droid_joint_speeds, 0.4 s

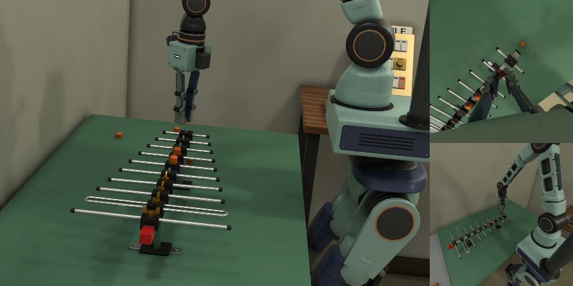R joints 11 24 13 119 -11 36 43, 454 -6 172, 4 -2 -100, -55 -84 0, 17. Torso joints 398. Base. Camera 275 1578 658, 6 -94 -33, -99 -9 8

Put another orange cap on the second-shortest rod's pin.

[-0.08, -0.06, 0.02, 0.04, 0.01, 0.02, 0.10, 1.00, 0.000, 0.000, 0.000, 0.000]
